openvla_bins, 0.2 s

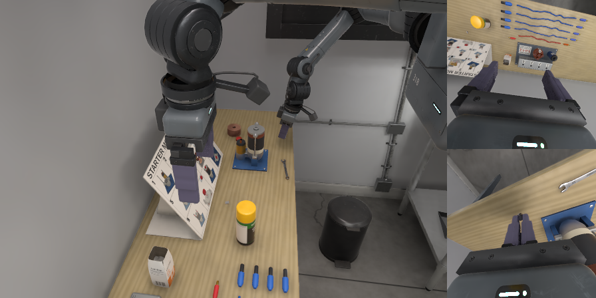R 242 -60 1290, -15 74 65, -36 57 -74, 8. L -40 33 486, 3 80 60, -17 60 -78, 94. Base. Camera 797, -3 -80 -60

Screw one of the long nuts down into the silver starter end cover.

121 127 108 136 104 143 0 128 128 128 128 128 128 255 128 128 128
